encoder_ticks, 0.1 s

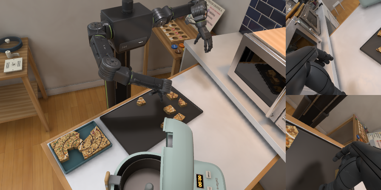R joints 88 18 -108 80 131 -70 -111, 444 8 63, 6 15 -99, -91 41 1, 38, tips 12 5 105, 12 73 105, 5 37 62, -8 33 56, -18 33 50. L joints 154 86 -128 136 83 -81 50, 401 300 297, 0 -1 -100, -100 0 0, 81, tips 13 10 103, 18 -89 104, 3 -90 105, -11 -90 102, -24 -88 86. Torso joints 896. Base. Camera 1141 -608 991, -58 40 -71, 53 85 5
3044,2252,820,2959,3543,1249,788,38,12,5,105,12,73,105,5,37,62,-8,33,56,-18,33,50,3804,3024,589,3596,2997,1130,2622,81,13,10,103,18,-89,104,3,-90,105,-11,-90,102,-24,-88,86,896,0,0,2048

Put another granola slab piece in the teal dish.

3011,2089,841,2803,3544,1185,695,38,13,5,105,12,73,105,5,37,61,-8,33,56,-18,33,49,3804,3024,589,3597,2997,1130,2623,81,13,10,103,18,-89,104,3,-90,105,-11,-90,102,-24,-88,86,896,0,0,2048
